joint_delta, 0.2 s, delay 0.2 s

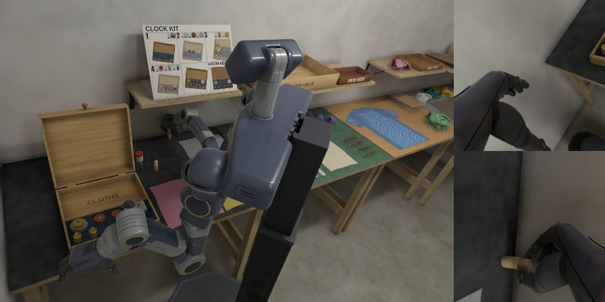R joints 25 29 13 67 10 -48 -71, 574 -511 50, 16 -55 -82, 96 27 0, 10, tips 15 29 124, 15 64 126, 7 44 74, -10 40 66, -21 39 60. L joints 2 9 50 136 11 -108 -22, 309 381 195, 0 0 -100, -91 -42 0, 96, tips 15 12 123, 21 -106 124, 4 -106 125, -13 -107 122, -28 -104 102. Torso joints 614. Base. Camera -90 742 996, 21 -78 -59, -92 -36 15

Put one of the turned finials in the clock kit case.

R500500500500500500500490t500503499i500494499m500500500r500499500l500500500 B500500500
